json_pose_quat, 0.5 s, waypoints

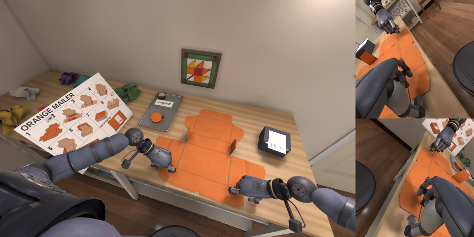R 373 -150 12, 0 7 -100, -4 100 7, 31, tips 16 15 107, 16 78 108, 6 44 74, -10 40 66, -22 39 60. L 360 191 13, 0 -7 -100, -4 100 -7, 30, tips 16 -16 107, 16 -78 107, 6 -43 75, -10 -40 66, -22 -39 60. Base. Camera 124 29 662, 63 25 -73, 37 -93 0
{"right": {"position": [0.373, -0.150, 0.012], "rotation": [0.001, 0.018, -0.999, -0.036], "gripper": 0.031, "thumb": [0.016, 0.015, 0.107], "index": [0.016, 0.078, 0.108], "middle": [0.006, 0.044, 0.074], "ring": [-0.010, 0.040, 0.066], "little": [-0.022, 0.039, 0.060]}, "left": {"position": [0.360, 0.191, 0.013], "rotation": [0.000, -0.020, 0.999, -0.036], "gripper": 0.030, "thumb": [0.016, -0.016, 0.107], "index": [0.016, -0.078, 0.107], "middle": [0.006, -0.043, 0.075], "ring": [-0.010, -0.040, 0.066], "little": [-0.022, -0.039, 0.060]}, "base": [0.000, 0.000, 0.000]}

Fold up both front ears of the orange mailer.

{"right": {"position": [0.373, -0.147, 0.002], "rotation": [0.002, 0.018, -0.999, -0.036], "ring": [-0.010, 0.040, 0.067], "little": [-0.021, 0.039, 0.060]}, "left": {"position": [0.360, 0.188, 0.003], "rotation": [-0.001, -0.020, 0.999, -0.036], "thumb": [0.016, -0.015, 0.107], "index": [0.016, -0.078, 0.108], "middle": [0.006, -0.043, 0.074], "ring": [-0.010, -0.041, 0.066], "little": [-0.022, -0.040, 0.060]}}
